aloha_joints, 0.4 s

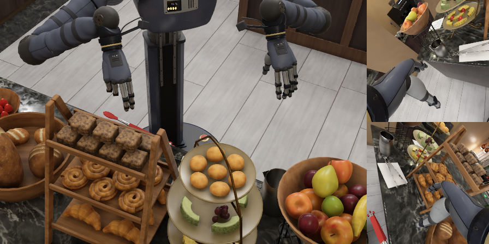R joints 48 61 -25 132 -120 99 -130, 460 -274 291, 0 2 -100, 100 -2 0, 92, tips 15 -7 124, 23 98 125, 6 102 125, -10 40 66, -21 39 60. L joints 64 40 -47 119 48 -103 56, 527 169 280, 0 0 -100, -100 0 0, 96, tips 15 12 123, 21 -106 124, 4 -106 125, -13 -107 122, -28 -104 102. Torso joints 783. Camera 1524 -438 1249, -67 22 -71, 30 95 1
[1.114, 0.703, -0.825, 2.077, 0.837, -1.801, 0.970, 1.00, 0.015, 0.012, 0.123, 0.021, -0.106, 0.124, 0.004, -0.106, 0.125, -0.013, -0.107, 0.122, -0.028, -0.104, 0.102, 0.830, 1.057, -0.442, 2.297, -2.096, 1.737, -2.270, 0.96, 0.015, -0.007, 0.124, 0.023, 0.098, 0.125, 0.006, 0.102, 0.125, -0.010, 0.040, 0.066, -0.021, 0.039, 0.060, 0.783]

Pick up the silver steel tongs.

[1.114, 0.703, -0.825, 2.078, 0.837, -1.801, 0.970, 1.00, 0.015, 0.012, 0.123, 0.021, -0.106, 0.124, 0.004, -0.106, 0.125, -0.013, -0.107, 0.122, -0.028, -0.104, 0.102, 0.723, 0.946, -0.524, 2.230, -2.320, 1.609, -2.090, 0.83, 0.015, 0.000, 0.125, 0.024, 0.095, 0.125, 0.006, 0.097, 0.125, -0.010, 0.040, 0.066, -0.021, 0.039, 0.060, 0.783]
